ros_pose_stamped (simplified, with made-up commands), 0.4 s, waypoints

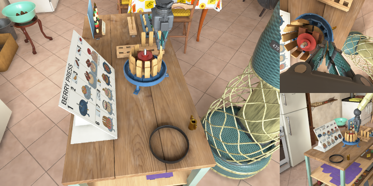R 592 -250 203, 0 0 -100, -98 21 0, 8. Base. Camera 909 414 726, -19 -61 -77, -95 32 -1
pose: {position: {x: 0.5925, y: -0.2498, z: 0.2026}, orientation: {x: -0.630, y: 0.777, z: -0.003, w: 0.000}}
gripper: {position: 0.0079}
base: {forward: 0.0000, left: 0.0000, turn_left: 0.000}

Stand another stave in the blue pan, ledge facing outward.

pose: {position: {x: 0.5936, y: -0.2500, z: 0.2006}, orientation: {x: -0.630, y: 0.776, z: -0.003, w: 0.000}}
gripper: {position: 0.0000}
base: {forward: 0.0001, left: 0.0000, turn_left: 0.000}
